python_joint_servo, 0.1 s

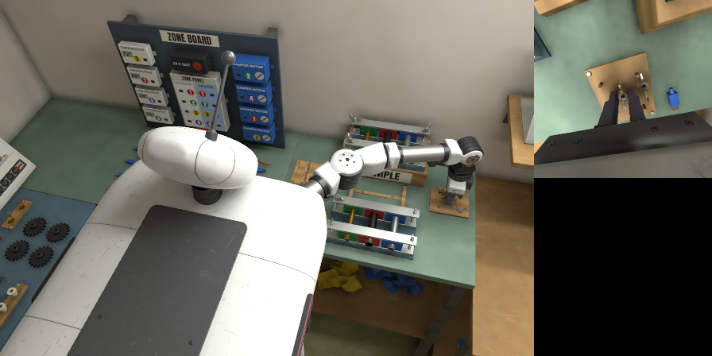R joints 28 90 97 41 84 86 24, 707 -518 876, 0 0 -100, 100 -5 0, 17. Torso joints 643. Base. Camera -246 -286 2034, 60 24 -76, 29 -95 -8
arm.servo_j([0.480, 1.579, 1.693, 0.717, 1.471, 1.499, 0.427])
arm.gripper.move(0.017)
torso.move(0.643)
base.move(0.000, 0.000, 0.000)

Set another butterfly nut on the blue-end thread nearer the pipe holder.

arm.servo_j([0.483, 1.580, 1.693, 0.711, 1.470, 1.502, 0.431])
arm.gripper.move(0.000)
